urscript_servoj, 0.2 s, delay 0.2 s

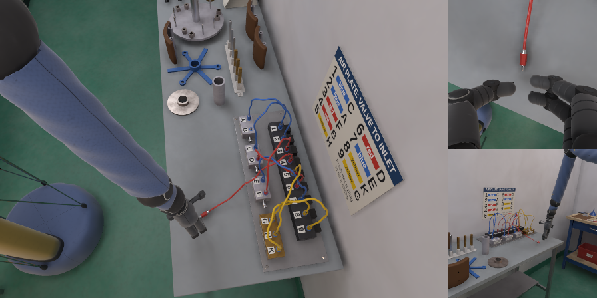R joints 22 109 -116 93 8 9 -136, -12 -966 51, 8 -9 -99, -76 -65 0, 21, tips 0 -22 159, 15 21 160, -15 21 160. Torso joints 899. Base. Camera -246 -1127 1041, 46 8 -88, 14 -99 -1
servoj([0.3758, 1.8958, -2.0184, 1.6302, 0.1433, 0.1527, -2.3806])
rq_move(220)
set_thumb([0.000, -0.022, 0.159])
set_index([0.015, 0.021, 0.160])
set_middle([-0.015, 0.021, 0.160])
set_torso([0.899])
set_base([0.000, 0.000, 0.0000])

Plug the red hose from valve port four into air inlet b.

servoj([0.3759, 1.8917, -2.0139, 1.6242, 0.1387, 0.1541, -2.3782])
set_middle([-0.015, 0.022, 0.160])
set_base([0.000, 0.000, 0.0002])
